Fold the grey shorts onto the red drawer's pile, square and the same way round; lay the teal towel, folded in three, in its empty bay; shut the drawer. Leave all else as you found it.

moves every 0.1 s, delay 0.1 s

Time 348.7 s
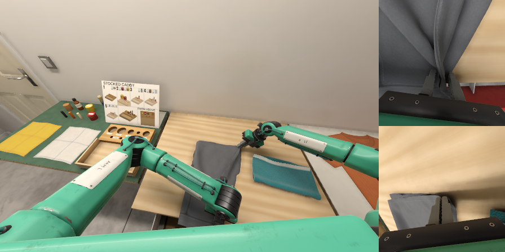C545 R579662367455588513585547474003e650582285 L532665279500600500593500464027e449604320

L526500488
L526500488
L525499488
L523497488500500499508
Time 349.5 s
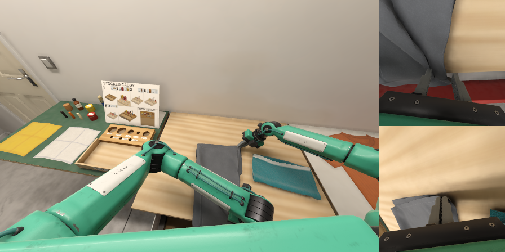C545 R578662367455588513584547474003e650582286 L550660271500600500593500464042e469605316

L479476510500503500500
L472482515500505500500
L479490511500504500500
L491496504500502500503
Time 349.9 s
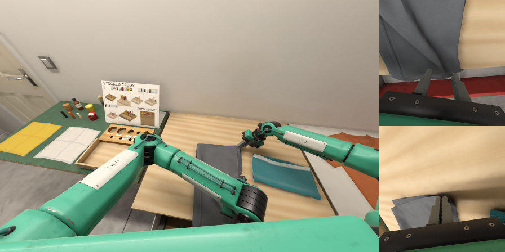C545 R578662367455588513584547474003e650582286 L542651276501600500592500460042e462600320

hold
hold
hold
hold
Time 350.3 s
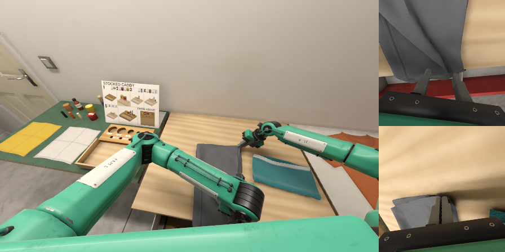C545 R578662367455588513584547474003e650582286 L541651276500600500591500459045e460599321

L506509497500494500496
L514518495500489500493e512516489
L517522493500486500500e514519487
L516521493501486500496e513517487
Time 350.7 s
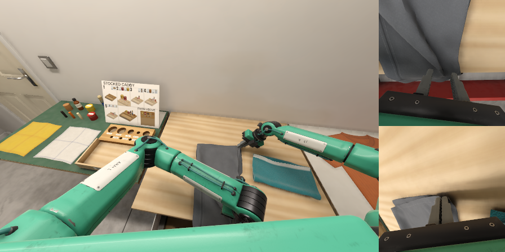C545 R579662367455588513585547474003e650582286 L545656275500600500595500468038e463602319

L516521494501487500500
L515521495500488500500
L509518496500492499500
L503513498
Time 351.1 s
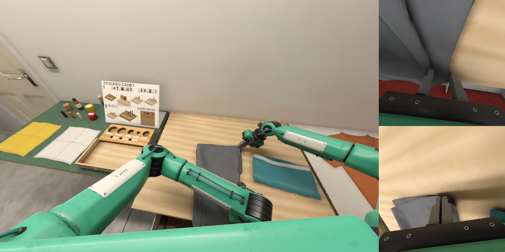C545 R578662367455588513585547474003e650582286 L552665273499600500599501486034e468609313

L500507499
L499504499500500500500
hold
L499504499500500500495
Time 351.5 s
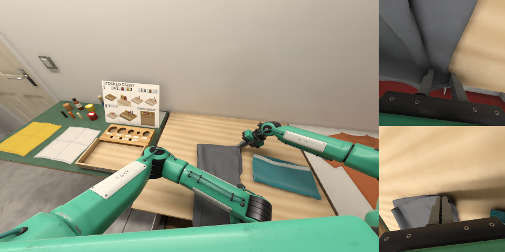C545 R579662367455588513585547474003e650582286 L553667273500600501599501488034e469611312

L498504499
L497503500500500499493
L496503500
L496504500499500499495
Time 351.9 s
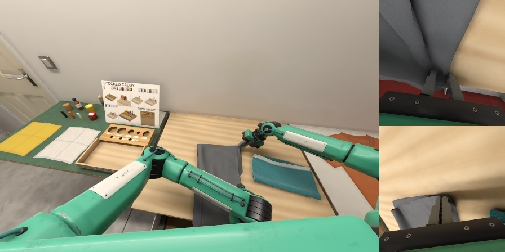C545 R579662367455588513584547474003e650582286 L552667273499600501599501488024e469610312

L495503500
L495503500500500499495
L495504500
L495504500500500499495
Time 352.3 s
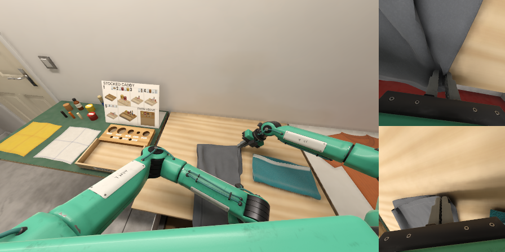C545 R578662367455588513584547474003e650582286 L551667273500600500599500488014e467611313

L493503500
L493503500500500500497
hold
L496503499500501500497
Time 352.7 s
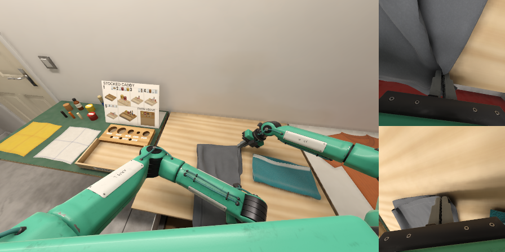C545 R578662367455588513584547474003e650582286 L549667273500600500599500488005e466611313

L497503499
hold
L498503499500500500504
hold
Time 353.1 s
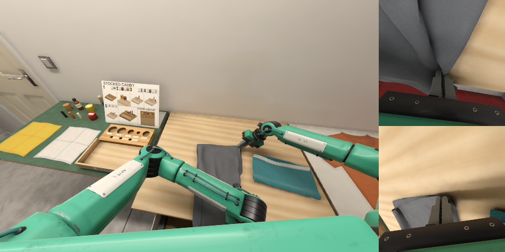C545 R578662367455588513584547474003e650582286 L549667273500600501599500487004e465611314

hold
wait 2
L495493502
L493482505
L492475507500501500500
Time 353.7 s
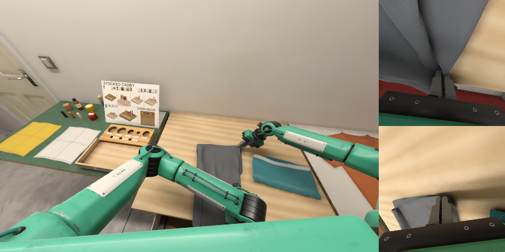C545 R578662367455588513584547474003e650582286 L548665274500600501599500488004e465610314

L491474508500502500500
L489475509500503500500
L488478508
L492486505500501501500
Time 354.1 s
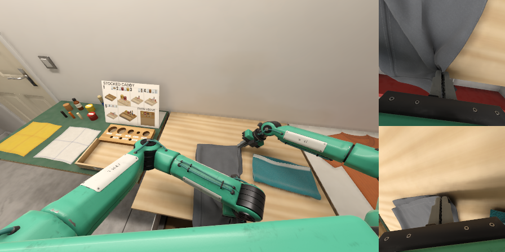C545 R578662367455588513584547474003e650582286 L544655278501600500599499485004e461605318

L496494501500501501500
hold
hold
hold
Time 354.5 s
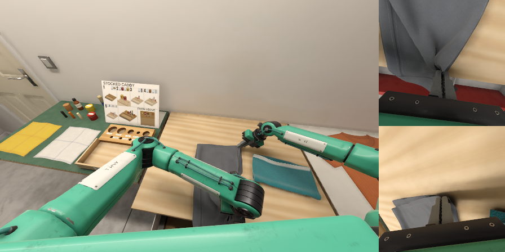C545 R578662367455588513584547474003e650582286 L543652279500600500599500484004e460603319

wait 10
R488483504500500497500 L492491502
R478468508499499495500 L484483505
R471460511498498493500 L478479507
R471462510498498493500 L477480507
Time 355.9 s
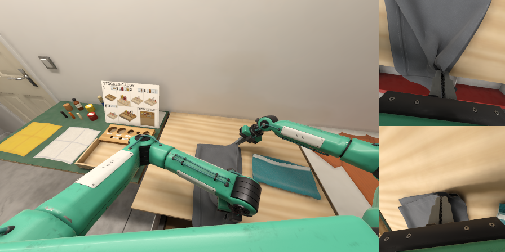C545 R573654370459590512587543474003e648581289 L539648280500600500599500484004e457602321

R471462510498498493500 L478481506
R471463509498498493500 L479482506
R469464509498498493500e478488532 L478483506e480483509
R468464509498498493500 L477485507e479476511
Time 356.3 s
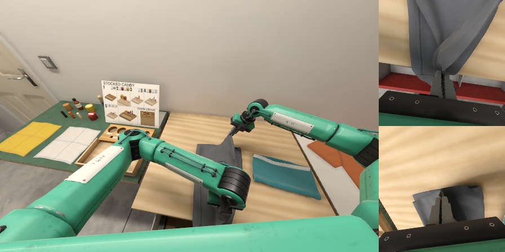C545 R561638374468594508591533476003e642578300 L530640283500600500599500484004e449598323

R467463509498498492500 L476486506e476478510
R466463508499498492500 L476486506
R464461508499498492500 L475486506
R464460508498498492500 L474487506
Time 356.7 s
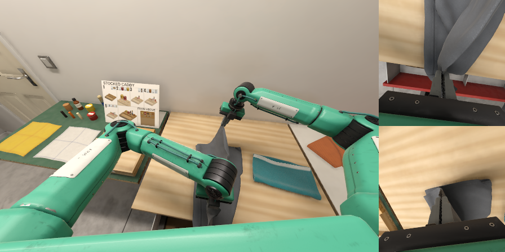C545 R547623378479598505595522478003e631572313 L521634286500600500599500484004e440589327

R463460508498497492500 L474488507
R462462508498497492500 L474488507
R462466508499498492500 L474490507
R462471507499499492500 L473491506
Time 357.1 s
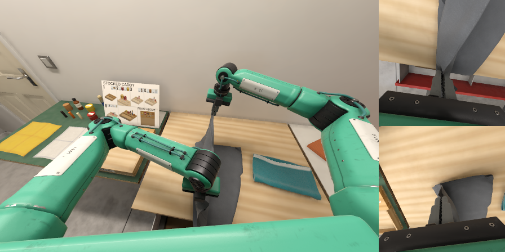C545 R532607382490599502598510481003e615564326 L510629289500600500599500484004e428586327

R463479507499499493500 L473494506
R464486507499498494500 L474496506
R465494507500498494500 L474499506500500499500
R465499507500499494500 L474501506500500498500
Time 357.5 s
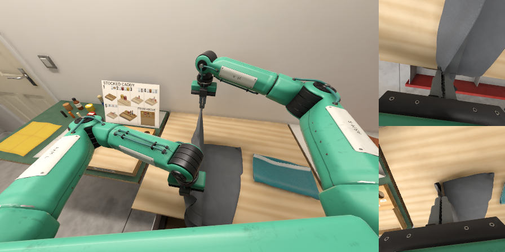C545 R517599385500600500598500483003e597557335 L499627292500600500599500484004e416583326

R464503508500499495500 L473503506500500497500
R464505508500499495500 L473505506500500496500
R465507507500499495500 L474507506499500495500
R467508507499500496500 L475507505499501494500
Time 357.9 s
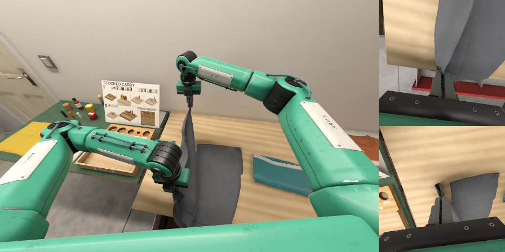C545 R502601389508600499598492484003e578555339 L488629295505600500599495484004e399583319

R472508506499500496500 L478507505499501494500
R476508505500500496500 L480508504499500495500e463510471
R480508503501500496500 L483508504499500495500e469511471
R483508503500500497500 L485508503500500495500e471509472
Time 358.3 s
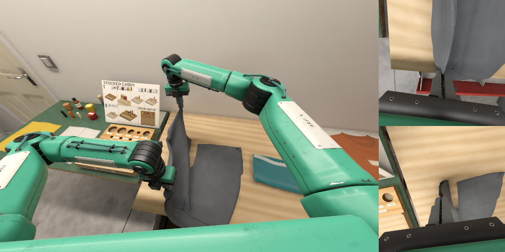C545 R490605392514599498598486484003e561555340 L479633298514599498598486484004e382585308

R486507502500500497500 L487509503500500495500e474503475
R487508502500500497500 L488510502499500496500
R489509501500500497500 L489510502499500496500
R493508501500500497500 L491509501499500496500
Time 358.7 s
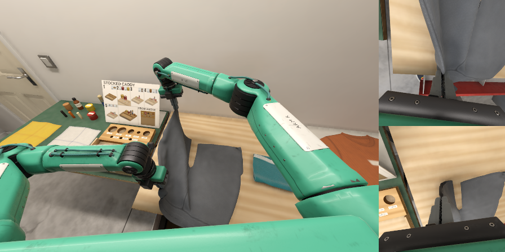C545 R484609393519598497597481484003e550556339 L473637299520598497597479484004e371587298

R497504500 L495506500500500497500
hold
hold
hold
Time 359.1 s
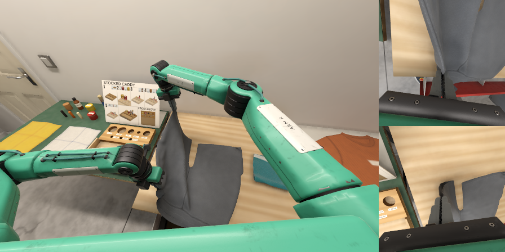C545 R482611394521598497596479484003e545557338 L471639300524597497596476484004e366588292

hold
hold
R501499498 L502499499
R503500499
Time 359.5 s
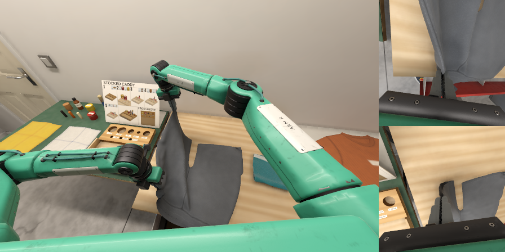C545 R482611394521598497596479484003e545557338 L471639300524597497596476484004e366588292

R503500499499500500500
R502499499
hold
hold
